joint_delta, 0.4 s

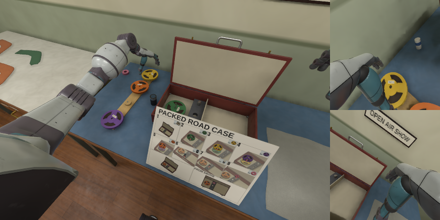R joints 80 55 -32 124 60 -103 47, 637 -274 415, 0 0 -100, 100 0 0, 119, tips 21 -14 152, 30 130 154, 6 130 155. L joints 67 39 -24 62 60 -66 -25, 893 463 91, 1 -1 -100, -92 38 -1, 119, tips 22 24 146, 30 -140 148, 6 -140 149. Torso joints 494. Base. Head 23 52. Camera 176 30 653, 57 24 -79, 40 -92 0

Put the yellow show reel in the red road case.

L490493499487496520489500t500500500i500500500 B500500500
